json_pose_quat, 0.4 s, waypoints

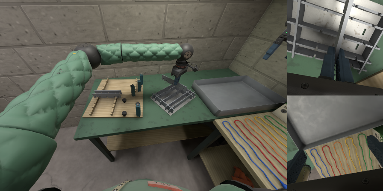R 624 -715 350, 0 0 -100, 0 -100 0, 110. L 689 -252 148, -1 0 -100, -64 77 1, 5. Base. Head -2 43. Camera 144 -11 559, 72 -2 -69, -3 -100 -1
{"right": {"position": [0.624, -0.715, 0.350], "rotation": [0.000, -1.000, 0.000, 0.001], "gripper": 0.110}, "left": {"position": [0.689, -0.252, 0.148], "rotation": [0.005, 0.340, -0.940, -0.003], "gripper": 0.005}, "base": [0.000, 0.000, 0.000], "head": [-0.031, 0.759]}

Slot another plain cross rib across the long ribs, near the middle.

{"left": {"position": [0.692, -0.292, 0.109], "rotation": [0.003, 0.310, -0.951, 0.000], "gripper": 0.000}}
